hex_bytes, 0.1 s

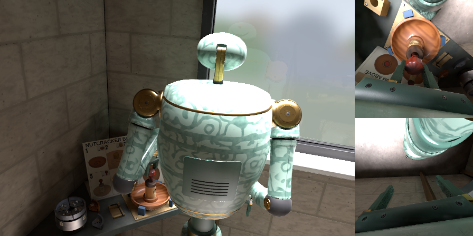R 326 915 1091, -1 100 0, -99 -1 11, 110. L -91 774 1190, -13 98 11, -67 -1 -75, 42. Base. Camera 953, 2 38 93, 100 -5 0

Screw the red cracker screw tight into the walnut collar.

80080080080080080000080B800840800800800C2A800800800
